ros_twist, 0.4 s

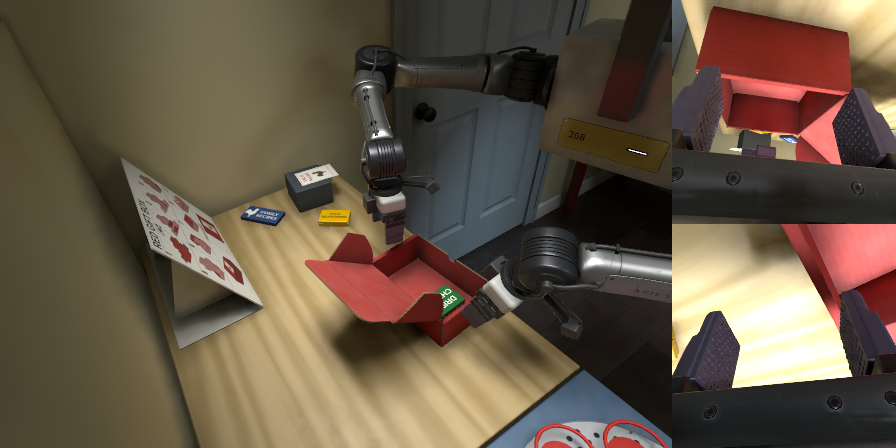R 522 -257 118, 0 0 -100, 44 90 0, 76. L 557 25 116, -4 -43 -90, 100 -9 0, 84. Base. Camera 1030 242 694, -47 -63 -62, -75 65 -10

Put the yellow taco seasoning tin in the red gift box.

right_twist: {linear: {x: -0.049, y: -0.225, z: -0.032}, angular: {x: 0.01, y: -0.01, z: -0.47}}
right_gripper: {position: 0.076}
left_twist: {linear: {x: 0.000, y: 0.000, z: 0.000}, angular: {x: 0.00, y: 0.00, z: 0.00}}
left_gripper: {position: 0.084}
cmd_vel: {linear: {x: 0.000, y: 0.000}, angular: {z: 0.000}}
